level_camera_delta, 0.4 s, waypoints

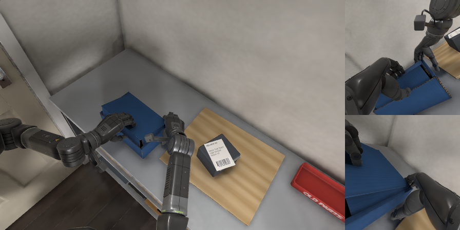R 0 800 489, -25 93 26, 9 -25 96, 89, tips 15 -6 125, 21 98 126, 4 99 125, -13 100 121, -28 99 105. L -138 738 449, 39 81 44, -53 59 -61, 43, tips 15 -18 124, 21 -76 125, 4 -76 125, -12 -76 121, -28 -77 110. Base. Camera 856, 3 81 58, 100 -4 0

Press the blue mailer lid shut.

R500501499500500500499t500500500i500498500m500500500r500500500l500500500 L495528493492500507497t500500500i499502500m500503500r500500500l500500500 B500500500
